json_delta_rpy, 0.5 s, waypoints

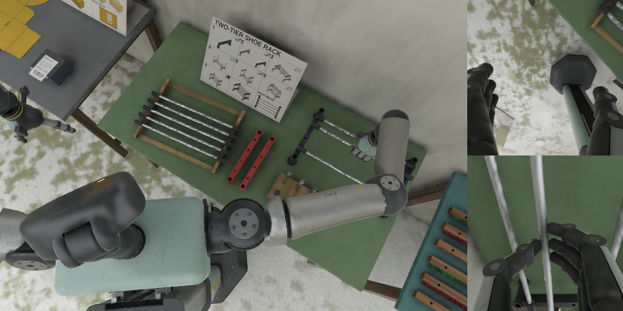R 350 -737 107, 4 -3 -100, -80 60 -5, 7, tips 0 -13 144, 23 11 146, 0 11 146, -23 11 146. L 429 360 351, -1 1 -100, 0 -100 -1, 126, tips 0 76 145, 23 -74 147, 0 -74 147, -23 -74 147. Base. Camera 25 -219 1260, 29 -1 -96, -8 -100 -1

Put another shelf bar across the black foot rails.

{"right": {"position": {"x": -0.9, "y": -0.3, "z": -11.8}, "rotation": {"roll": -0.1, "pitch": -0.2, "yaw": 0.0}, "grip": 0.00, "thumb": {"thumb_x": 0.0, "thumb_y": 15.0, "thumb_z": -7.0}, "index": {"index_x": 0.0, "index_y": -9.2, "index_z": -4.1}, "middle": {"middle_x": 0.0, "middle_y": -8.0, "middle_z": -2.9}, "ring": {"ring_x": 0.0, "ring_y": -9.9, "ring_z": -4.3}}, "left": {"position": {"x": -0.1, "y": 0.7, "z": -0.2}, "rotation": {"roll": -0.3, "pitch": -0.3, "yaw": 0.0}}, "base": {"forward": 0.2, "left": 0.6, "turn_left": 0.0}}
